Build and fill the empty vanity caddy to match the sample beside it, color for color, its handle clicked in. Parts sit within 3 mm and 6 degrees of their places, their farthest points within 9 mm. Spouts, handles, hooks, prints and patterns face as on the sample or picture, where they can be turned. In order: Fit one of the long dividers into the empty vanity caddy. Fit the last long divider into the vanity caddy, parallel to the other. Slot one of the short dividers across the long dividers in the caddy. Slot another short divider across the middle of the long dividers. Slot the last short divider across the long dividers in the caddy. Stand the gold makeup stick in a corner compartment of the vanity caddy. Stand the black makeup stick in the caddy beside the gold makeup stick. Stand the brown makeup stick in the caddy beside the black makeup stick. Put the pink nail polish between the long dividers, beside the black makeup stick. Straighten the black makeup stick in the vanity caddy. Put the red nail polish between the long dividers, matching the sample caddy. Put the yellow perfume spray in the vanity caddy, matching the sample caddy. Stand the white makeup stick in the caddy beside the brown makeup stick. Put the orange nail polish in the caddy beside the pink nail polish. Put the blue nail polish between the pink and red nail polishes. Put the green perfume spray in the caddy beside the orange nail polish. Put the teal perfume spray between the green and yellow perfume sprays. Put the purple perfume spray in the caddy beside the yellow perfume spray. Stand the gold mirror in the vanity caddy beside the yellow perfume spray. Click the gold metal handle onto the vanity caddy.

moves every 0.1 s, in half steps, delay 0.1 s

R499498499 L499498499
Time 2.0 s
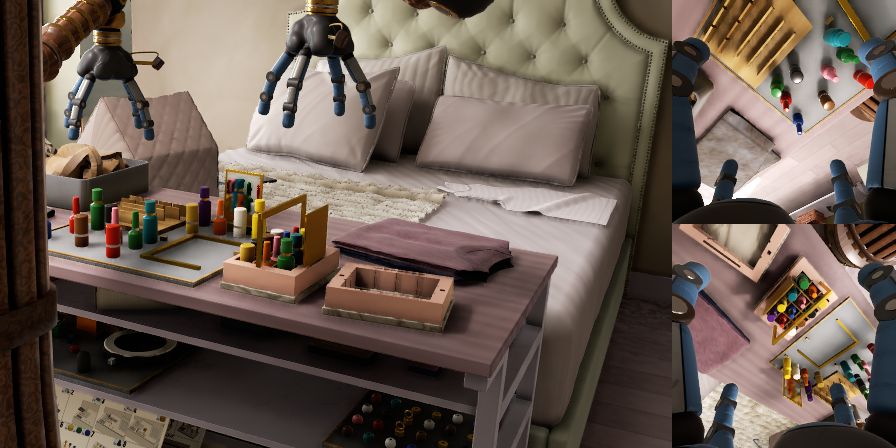C515 R494549635500600500408500540195t500390679i609500679m500609679r391500679e543487543 L377574703500600500592500460196t500610679i610500679m500390679r390500679e353537608

B502498494
B507493480
B513486463
B517481449
B520478442
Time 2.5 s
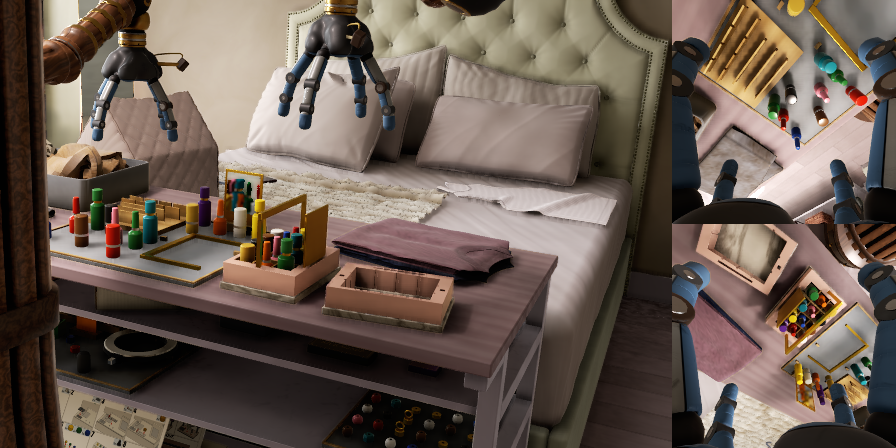C515 R511549626500600500413501549195t500390679i609500679m500609679r391500679e552487530 L402574706501600500587499451196t500610679i610500679m500390679r390500679e369537613

B520477441
B517480449
B512486463
B506494481
hold
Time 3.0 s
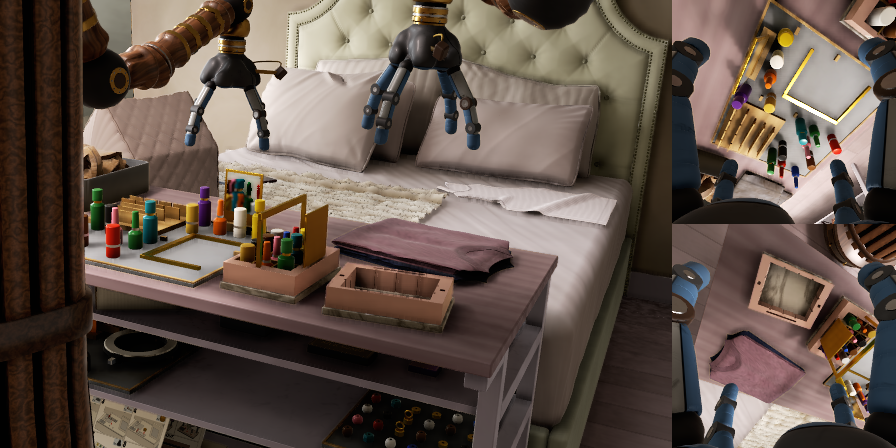C515 R541549606499600500422499563195t500390679i609500679m500609679r391500679e564487505 L446573703499600500578501437196t500610679i610500679m500390679r390500679e396537617

hold
hold
R504502499 L504500499
hold
hold
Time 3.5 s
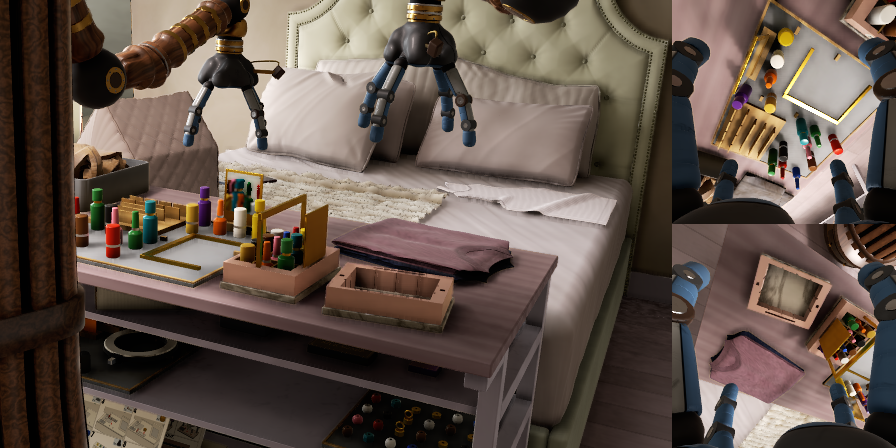C515 R539549607500600500422500563195t500390679i609500679m500609679r391500679e563487506 L444574703500600500578500437196t500610679i610500679m500390679r390500679e396537617

hold
hold
hold
R499498487 L487496507500502500500t500499500i499500500m500501500r501500500
R507500473 L480496514500506500500t500493500i493500500m500507500r507500500
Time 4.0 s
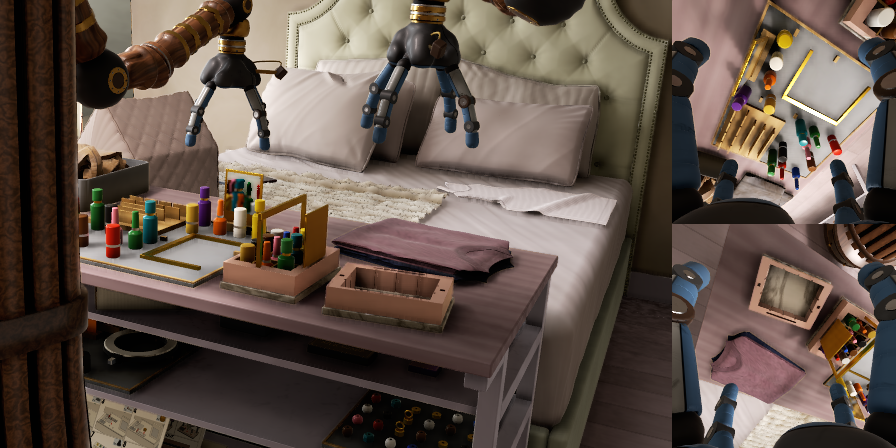C515 R539549606500600500422500563195t500390679i609500679m500609679r391500679e563487504 L444573704500600500578500437196t500610679i610500679m500390679r390500679e396537617

R514502452 L472504520500508500500t500488500i488500500m500512500r512500500
R520502432 L463514526500510500500t500489500i489500500m500511500r512500500
R525504412 L459522527500512500500t500491500i489500500m500511500r511500500
R527504402 L459524527501512499500t500494500i489500500m500511500r511500500
R528504398e488492401 L460524528501510499500t500495500i489500500m500511500r511500500
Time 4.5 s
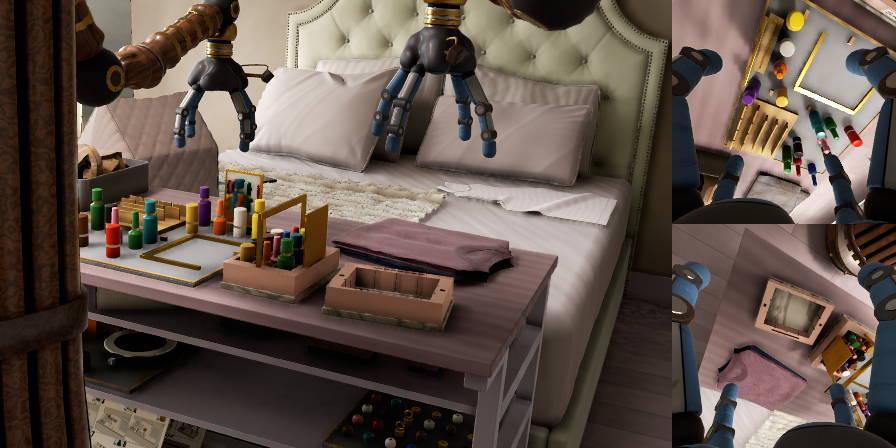C515 R546550587500600501422500563195t500390679i609500679m500609679r391500679e561488483 L435578711500600500571500429168t500594679i593500679m500407679r407500679e393537620

R529504400e484486402 L460526528500510500500t500495500i489500500m500511500r511500500
R529504400 L462528530500512500500t500493500i489500500m500511500r511500500
R528504401 L463528528501512501500t500492500i489500500m500511500r511500500
R529506400 L462528527503510500500t500492500i489500500m500511500r512500500
R528504398 L462528527501510499500t500491500i489500500m500511500r512500500
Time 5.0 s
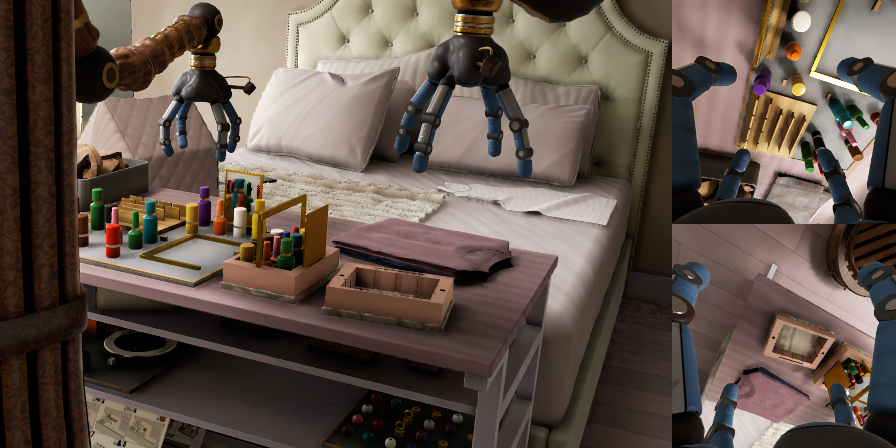C515 R555552559500600501422499562195t500390679i609500679m500609679r391500679e554485454 L425586719500600500563500422141t500584679i576500679m500424679r424500679e389536623

R529504400 L462528527501510499500t500491500i488500500m500512500r512500500
R528504401 L463528528500510500500t500491500i488500500m500512500r512500500
R527504408 L462530527500510500500t500491500i488500500m500512500r512500500
R522502418 L462532527503510500500t500491500i488500500m500512500r512500500
R518502431 L462532527503510500500t500489500i488500500m500512500r512500500
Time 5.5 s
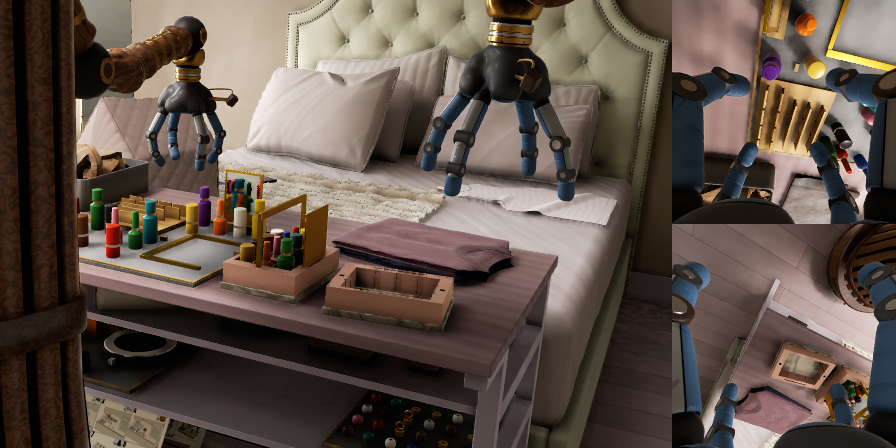C515 R563554533500600501422499562195t500390679i609500679m500609679r391500679e541479431 L415594726500600500555500416110t500570679i559500679m500441679r441500679e386535627

R514500446 L465530527500510500500t500488500i487500500m500513500r513500500
R508500463 L465530527500510500500t500488500i487500500m500513500r513500500
R506500477 L465532527501510499500t500487500i487500500m500513500r513500500
R503500489 L463534526503510500500t500487500i487500500m500513500r513500500
L466534526503510500500t500487500i487500500m500513500r513500500
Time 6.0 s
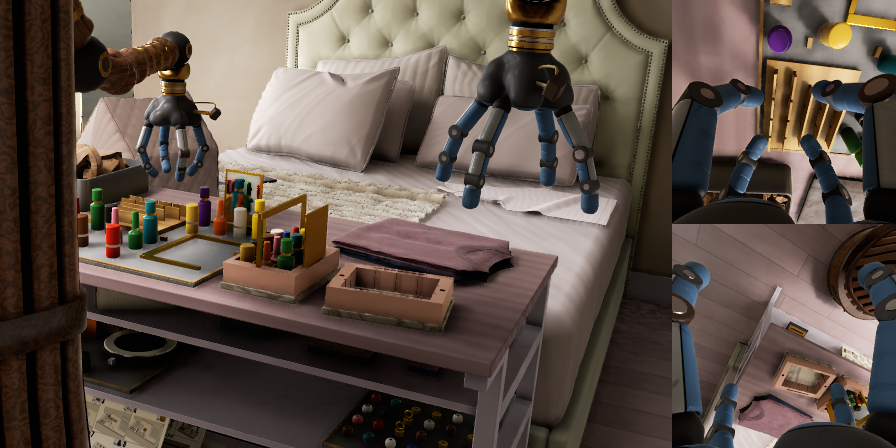C515 R566554524500600500422500563195t500390679i609500679m500609679r391500679e536477424 L406603734500600500546500411072t500551679i541500679m500459679r460500679e384532632

L465534524500510500500t500487500i487500500m500513500r512500500
L466534523500510500500t500487499i493500499m500506499r506500499
L469534523503508500500t500487499i494500499m500506499r505500499
L473534518503506500500t500497499i494500498m500506498r506500498
R496498499 L480528511500506500500t500490495i480500491m500520491r520500491
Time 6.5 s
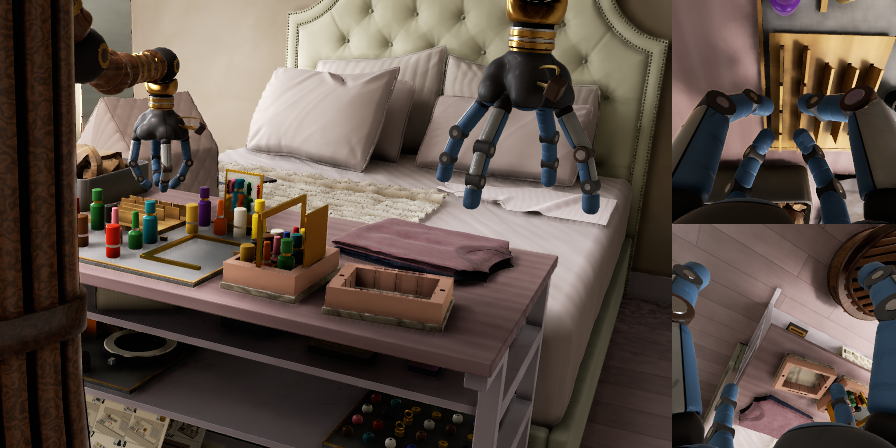C515 R566554524500600500422500563195t500390679i609500679m500609679r391500679e536477424 L398613740500600500539500408041t500533678i528500679m500472679r472500678e381529638

L487518507t500497500i500500501m500501500r501500500
L494510503t500498501i504500502m500496502r496500502
Lt500501503
L499498499t500499500i500500499m500501500r500500501
Lt500488495i482500491m500518491r518500491
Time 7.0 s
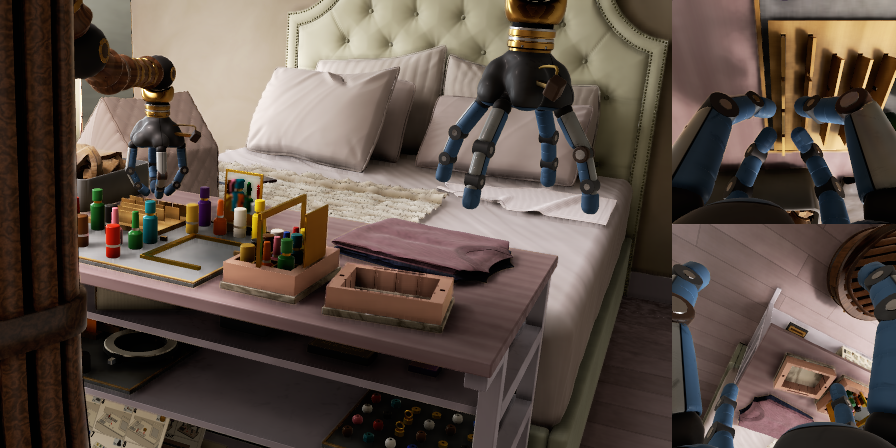C515 R566554524500600500422500563195t500390679i609500679m500609679r391500679e536477424 L396616741500600500537500407037t500530678i526500678m500474678r474500678e381527640

Lt500498500i501500500m500499500r499500500
hold
Li511500505
R496496499
Lm500498501
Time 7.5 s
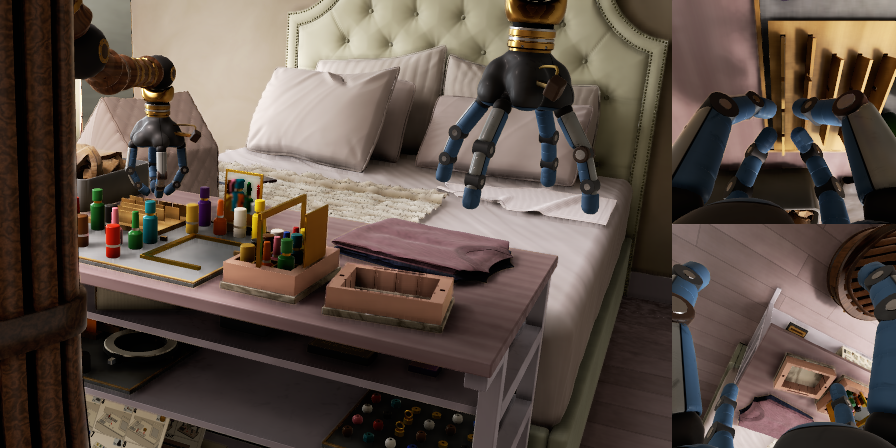C515 R566554524500600500422500563195t500390679i609500679m500609679r391500679e536477424 L396616741500600500537500407034t500527678i527500678m500473678r473500678e381528640

hold
hold
L500512500t500496500i496500500m500504500r504500500
L501526499501502499500
L501528499t500496500i495500500m500505500
L499524499t500496500i495500500m500505500r504500500
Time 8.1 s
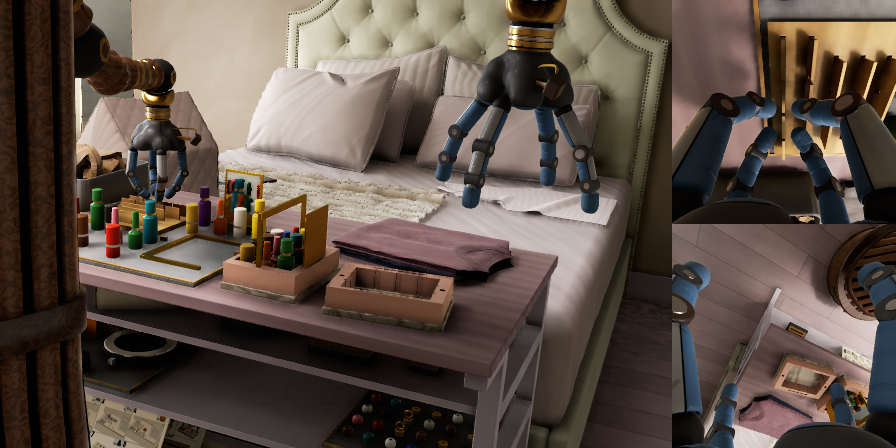C515 R566554524500600500422500563195t500390679i609500679m500609679r391500679e536477424 L397620741500600500537500407029t500524679i524500679m500476679r476500678e381527641

L497514500t500496500i495500500m500505500r504500500
L497508500t500496500i495500500m500505500r504500500
Lt500496500i495500500m500505500r504500500
Lt500496500i495500500m500505500r504500500
Lt500496500i495500500m500505500r504500500
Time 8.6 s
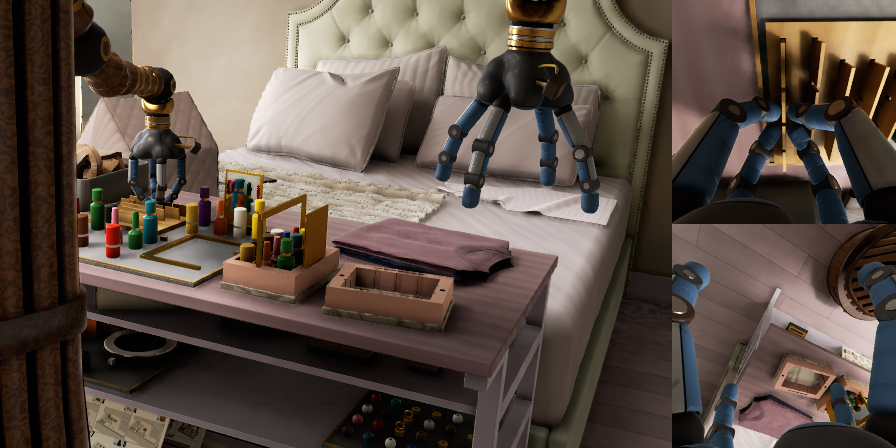C515 R566554524500600500422500563195t500390679i609500679m500609679r391500679e536477424 L397623741500600500537500407017t500518679i518500679m500482679r481500679e381526641

Lt500496500i494500500m500505500r505500500
Lt500496500i494500500m500506500r505500500
Lt500501500i499500499m500501499r505500500
Lt500489493i483501489m500517489r516500490
Lt500478485i468501475m499532476r530499477
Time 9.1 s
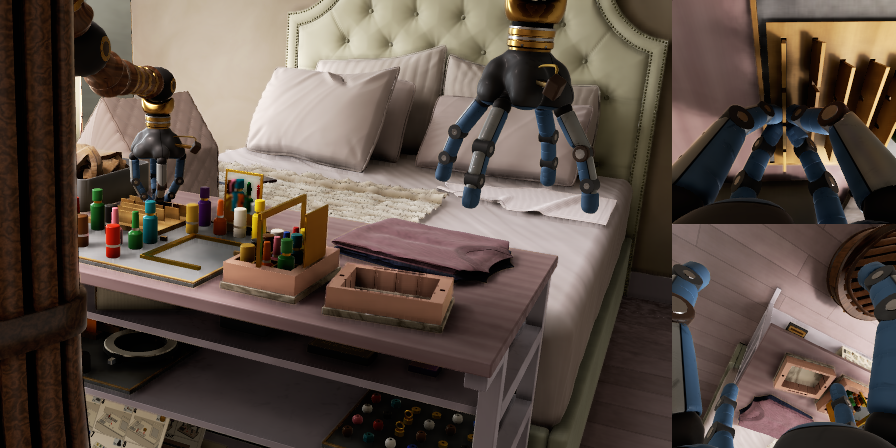C515 R566554524500600500422500563195t500390679i609500679m500609679r391500679e536477424 L397623741500600500537500407010t500516679i514499680m501486680r485501680e381526641

Lt500470478i458501464m499542465r539498465
Lt500472480i459501466m499540467r536497469
Li460502467r535497471
Lt500474481
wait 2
L499486499
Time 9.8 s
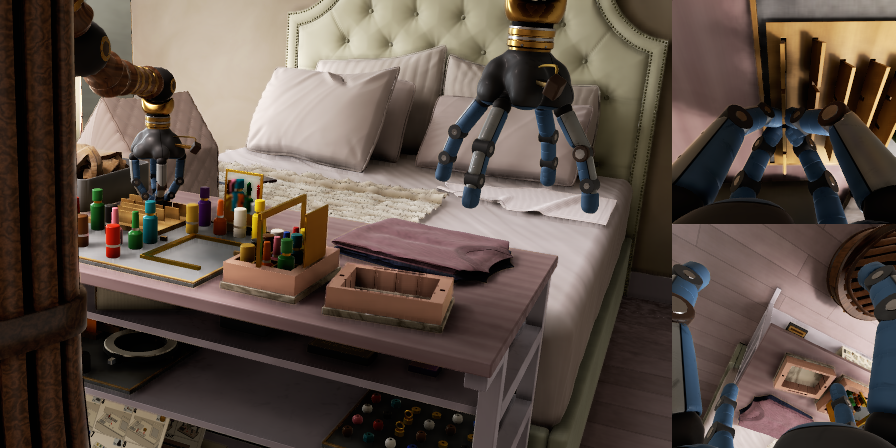C515 R566554524500600500422500563195t500390679i609500679m500609679r391500679e536477424 L397623741501600500537500407003t500512677i511499677m501489677r490502676e381526641

L499470499i460503467r535496471
L497446497
L497428497
L499422499
L501426496i460504467r535495471
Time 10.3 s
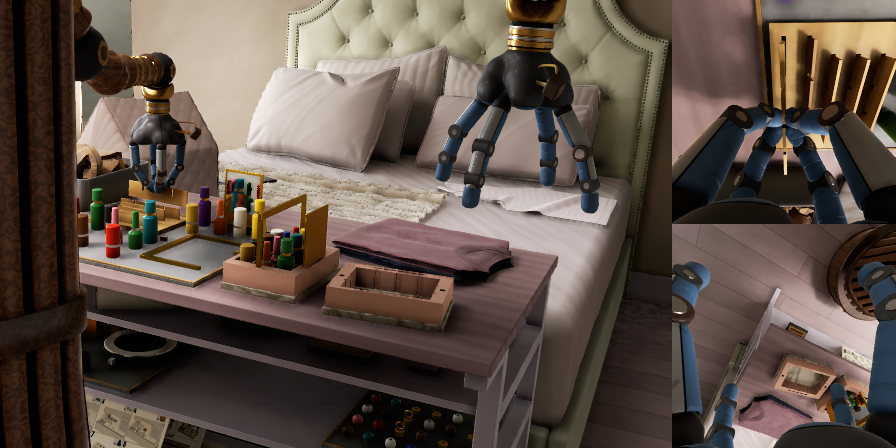C515 R566554524500600500422500563195t500390679i609500679m500609679r391500679e536477424 L397610741501600501537501407003t500512677i511499677m501489677r490502676e381529638

L516436482499498501500
L534444463
L556450440
L576454423499498499500t501474481r534494472
L586462411499496499500
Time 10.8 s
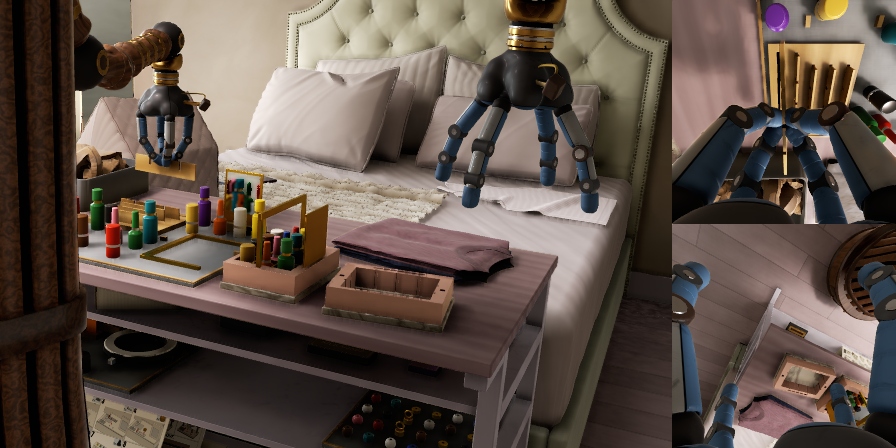C515 R566554524500600500422500563195t500390679i609500679m500609679r391500679e536477424 L407594731500600501538501407003t500512677i511499677m501489677r490502676e384535628

L589468408
L590474406497498500500
L590478406497496500500
L590482406t501474481i460505467r534493472
L590484406497496500500
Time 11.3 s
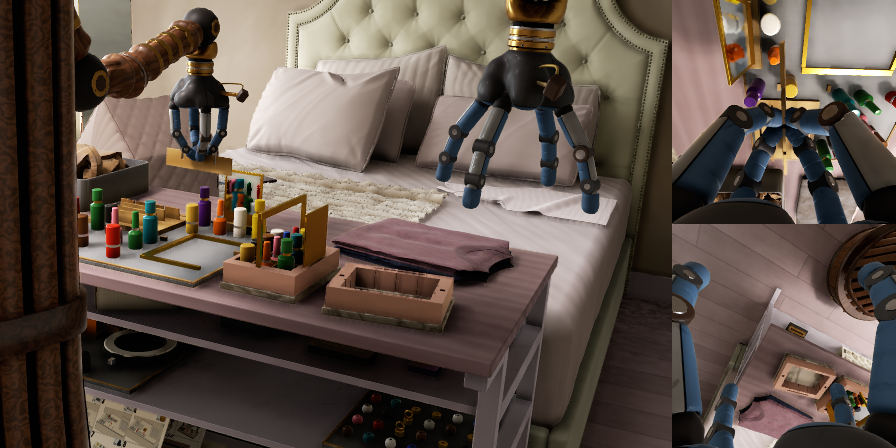C515 R566554524500600500422500563195t500390679i609500679m500609679r391500679e536477424 L432586707500600501541501409003t500512677i511499677m501489677r490502676e389541613

L590486406
L590486406499498499500
L590488406499498499500
L592488405499496499500t501474481i460506467r534492472
L590490406
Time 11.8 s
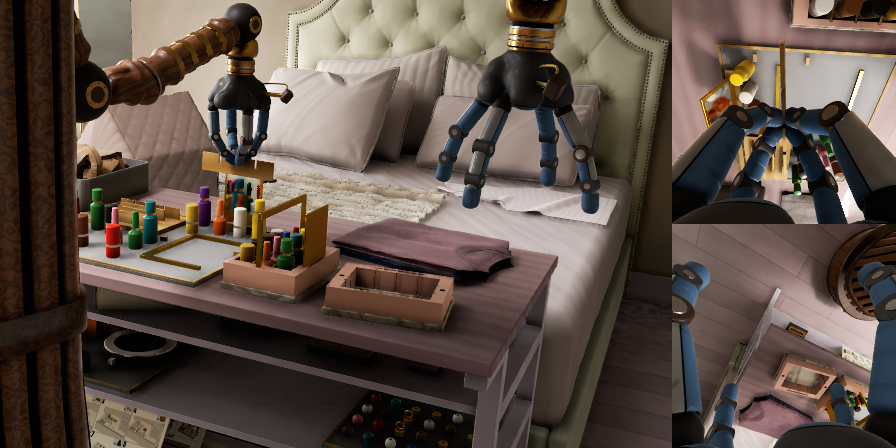C515 R566554524500600500422500563195t500390679i609500679m500609679r391500679e536477424 L457582681500600501543501410003t500512677i511499677m501489677r490502676e393543604

L590492406497498500500
L590494406499498499500t501474481r534491472
L590494406499498499500t501474481i460506466m499539467
L589496408499496499500t501474481i460507466
L590496409t501474481
